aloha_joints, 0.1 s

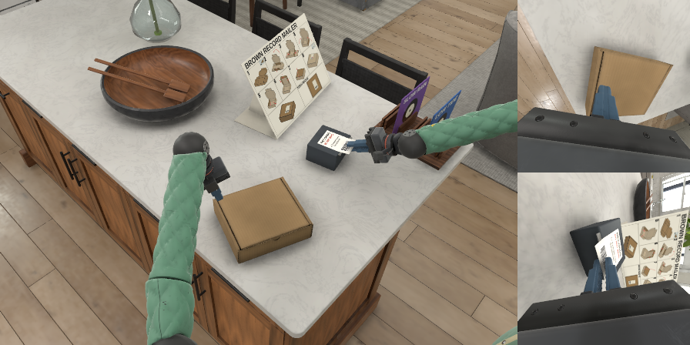R joints 94 58 -118 110 7 -26 -1, 867 -273 997, 80 36 -47, 43 19 88, 8. L joints 69 39 -61 84 86 -95 28, 891 226 1061, -6 -27 -96, -21 -94 27, 0. Torso joints 761. Base. Camera 141 614 2049, 56 -39 -73, -58 -82 0
[1.206, 0.687, -1.068, 1.467, 1.501, -1.662, 0.493, 0.00, 1.637, 1.014, -2.066, 1.916, 0.122, -0.457, -0.025, 0.07, 0.761, 0.000, 0.000, 0.000]

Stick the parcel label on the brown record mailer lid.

[1.206, 0.686, -1.068, 1.465, 1.501, -1.662, 0.492, 0.00, 1.631, 1.016, -2.058, 1.917, 0.113, -0.459, -0.023, 0.00, 0.761, 0.000, 0.000, 0.000]
